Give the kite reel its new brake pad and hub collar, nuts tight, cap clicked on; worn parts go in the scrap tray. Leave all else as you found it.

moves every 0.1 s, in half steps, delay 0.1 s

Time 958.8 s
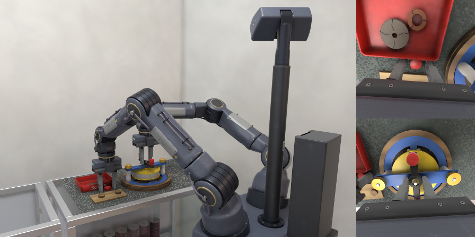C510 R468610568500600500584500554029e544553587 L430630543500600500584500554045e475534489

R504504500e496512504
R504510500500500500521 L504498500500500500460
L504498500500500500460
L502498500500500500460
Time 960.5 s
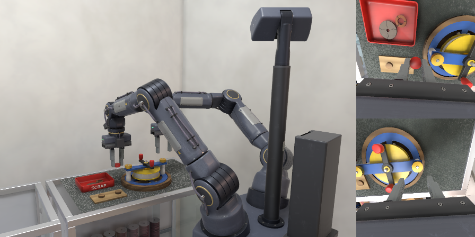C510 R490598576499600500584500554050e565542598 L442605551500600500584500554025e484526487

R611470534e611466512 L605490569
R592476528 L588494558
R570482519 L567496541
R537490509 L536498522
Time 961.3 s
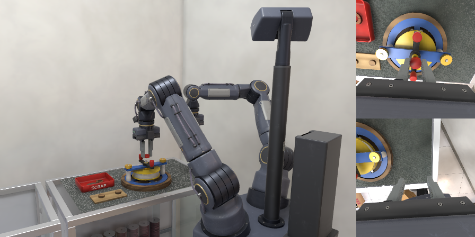C510 R517591585500600500584500554050e594532600 L468602568500600500584500554025e491524496

hold
L502502498
L500510496
L500514496
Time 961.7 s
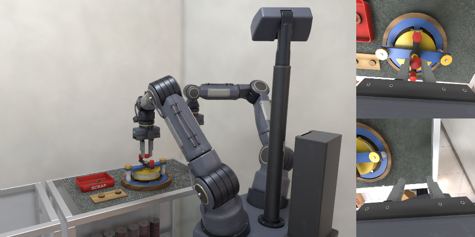C510 R517591585500600500584500554050e594532600 L468603568500600500584500554025e491524496

L500512498
L502510498
L502510498
L502508498
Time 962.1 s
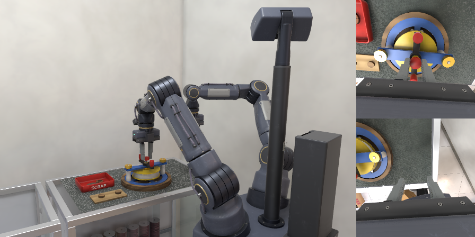C510 R517591585500600500584500554050e594532600 L468605568500600500584500554025e491525496

hold
hold
L502490498
L502476500
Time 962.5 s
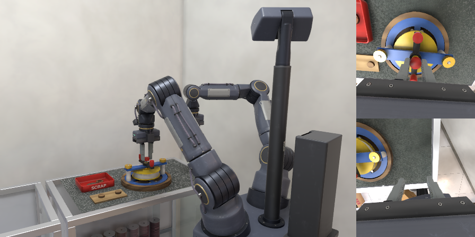C510 R517591585500600500584500554050e594532600 L468606568500600500584500554025e491525496

L502476500
L502488498
hold
hold
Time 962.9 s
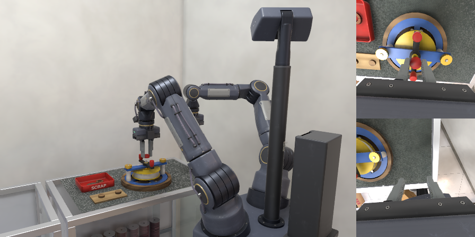C510 R517591585500600500584500554050e594532600 L468602568500600500584500554025e491524496

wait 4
L500498496
hold
hold
hold
L502508498
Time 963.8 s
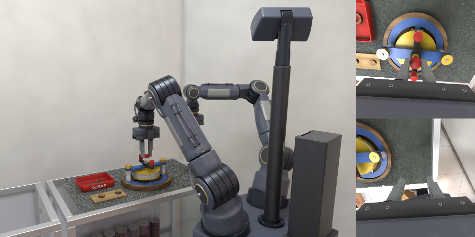C510 R517591585500600500584500554050e594532600 L468602568500600500584500554025e491524495

L502514498
L502514498
L502510498
L502510498
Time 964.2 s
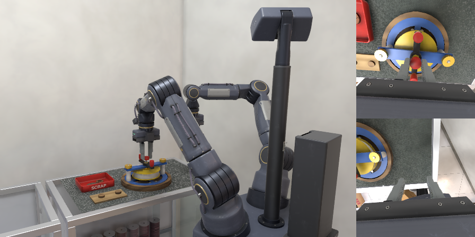C510 R517591585500600500584500554050e594532600 L468605568500600500584500554025e491525496

L500510498
hold
hold
hold
hold
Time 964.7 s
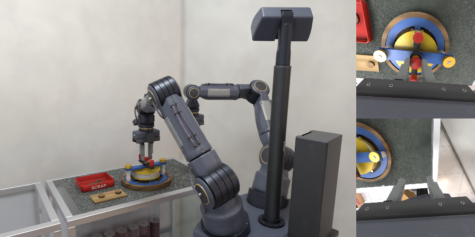C510 R517591585500600500584500554050e594532600 L468606568500600500584500554025e491525496

hold
hold
L504500496
L504500496
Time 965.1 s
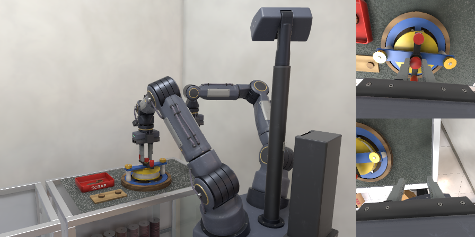C510 R517591585500600500584500554050e594532600 L468607568500600500584500554025e490525496

L502504498
L502506500
L502506500502500500500
L500504498502500502500
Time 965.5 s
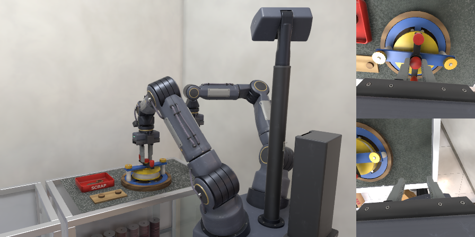C510 R517591585500600500584500554050e594532600 L468608568500600500584500554025e490525496

L500506498
L500508498
hold
L502506498
hold
L502504498
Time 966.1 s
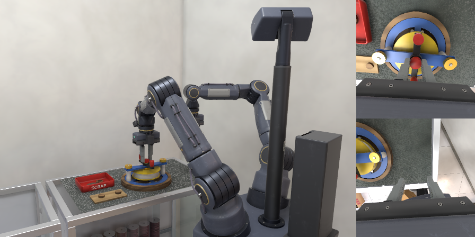C510 R517591585500600500584500554050e594532600 L468608568499600501584500554025e490525496

L502498498
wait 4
L502504498
L502510498
L502516498
L502520498
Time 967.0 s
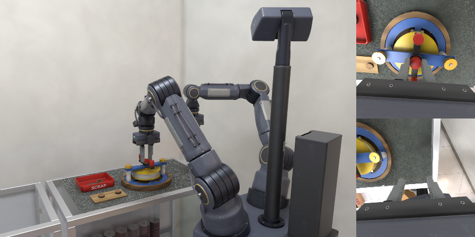C510 R517590585500600500584500554050e594532600 L468608568499600501584500554025e490525496

L502522498
L502518500
L502506498
L502496498
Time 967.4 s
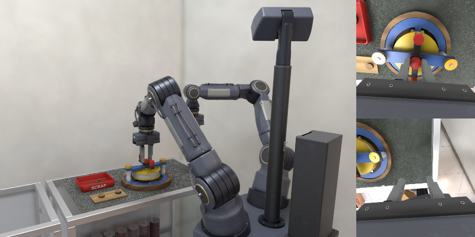C510 R517591585500600500584500554050e594532600 L468608568499600501584500554025e490525496

L502492498
hold
hold
hold
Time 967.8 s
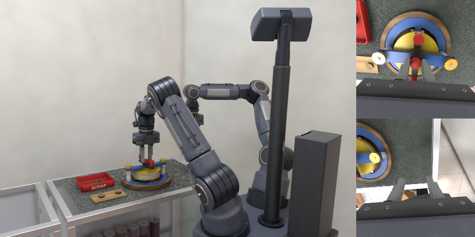C510 R517591585500600500584500554050e594532600 L468608568499600501584500554025e491525496

L502498498
hold
hold
hold
L502498498
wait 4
L502498498500500500520
hold
hold
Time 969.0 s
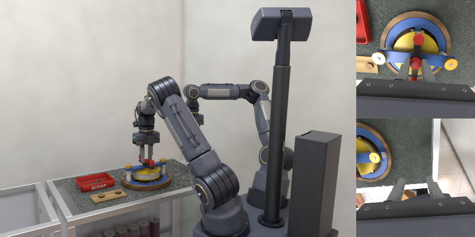C510 R517591585500600500584500554050e594532600 L468608568500600501584500554025e490525496

hold
hold
hold
L500492498
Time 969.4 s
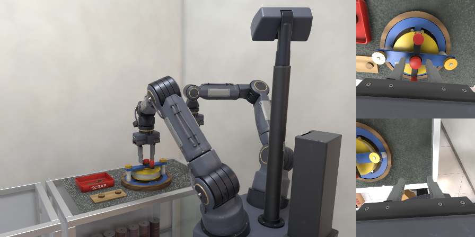C510 R517591585500600500584500554050e594532600 L468608568499600501584500554045e491525496

L500478500
L493454486500500500515
L477430459
L466420438
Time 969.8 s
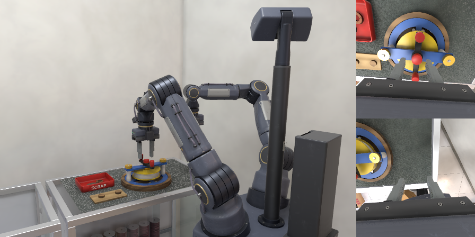C510 R517591585500600500584500554050e594532600 L467601566500600501584500554046e491524495

L461428431
L466448444
L484474471
hold
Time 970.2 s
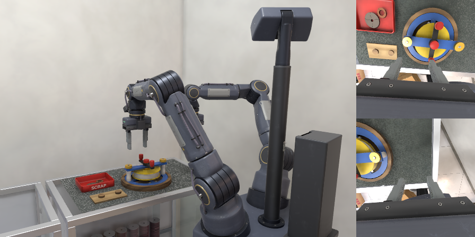C510 R517591584500600500584500554050e594532600 L459588554500600501584500554060e493520484

hold
hold
hold
hold
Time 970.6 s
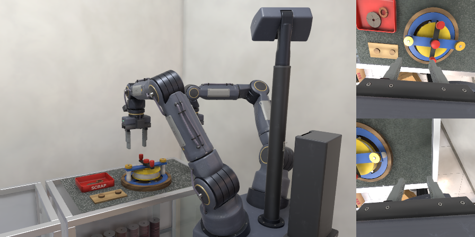C510 R517591585500600500584500554050e594532600 L459588554500600501584500554060e493520483

hold
hold
hold
hold
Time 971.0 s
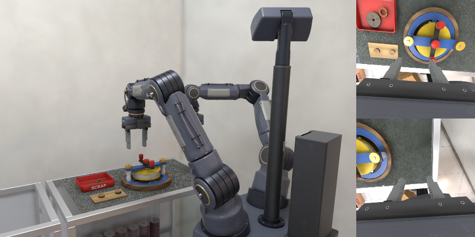C510 R517591585500600500584500554050e594532600 L459588554500600500584500554060e493520483

hold
hold
hold
hold
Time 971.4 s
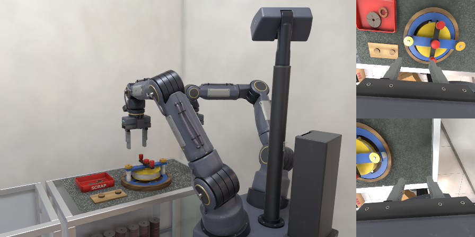C510 R517591585500600500584500554050e594532600 L459588554500600500584500554060e493520483

done
